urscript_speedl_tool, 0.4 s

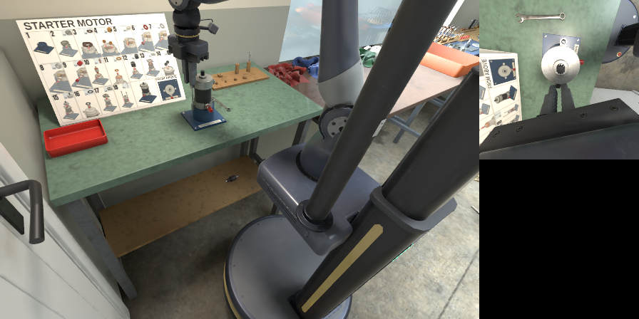R -121 348 708, 1 100 0, 83 -1 -56, 11. Base. Camera 1353, 6 69 72, 100 -9 0

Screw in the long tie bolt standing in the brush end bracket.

speedl(in_tool([0.005, -0.013, -0.002, -0.01, -0.01, 2.03]), a=5)
rq_move(241)
set_base([0.000, 0.000, 0.000])
